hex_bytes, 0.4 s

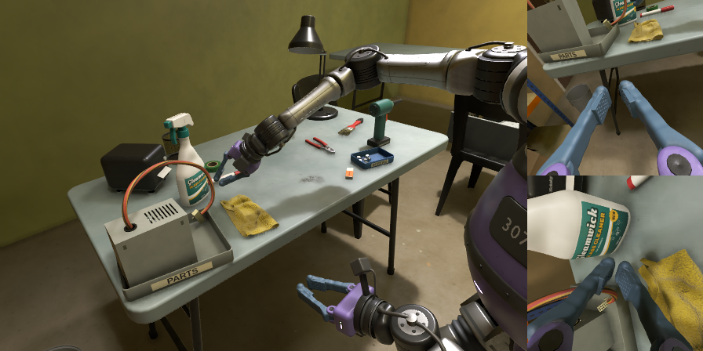R -154 463 839, -73 67 14, 66 74 -13, 4. L 52 518 476, -70 21 69, 70 0 71, 14. Camera 548, -3 48 88, 100 7 0

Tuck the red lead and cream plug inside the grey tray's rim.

7957F9999800800800EE7800800800800800800DD2
